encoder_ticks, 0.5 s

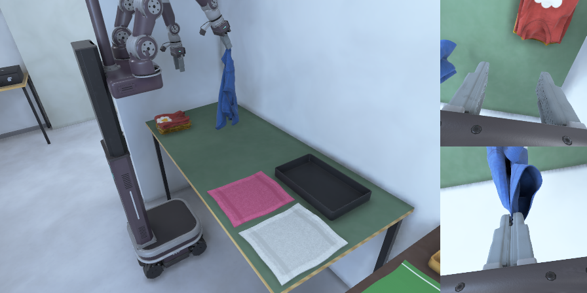R joints -10 23 -3 113 -11 23 19, 517 -124 1328, 41 0 -91, -1 100 0, 3. L joints -5 25 7 134 -1 13 7, 343 162 1189, 2 0 -100, -1 100 0, 60. Torso joints 985. Base. Camera -238 -1403 1629, 39 76 -52, 87 -49 -7
1930,2308,2012,3339,1921,2311,2268,3,1986,2337,2123,3578,2034,2191,2130,60,985,0,0,2048

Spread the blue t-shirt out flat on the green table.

1924,2313,2011,3332,1913,2316,2279,0,1995,2340,2123,3574,2041,2192,2114,60,985,-28,-108,2053
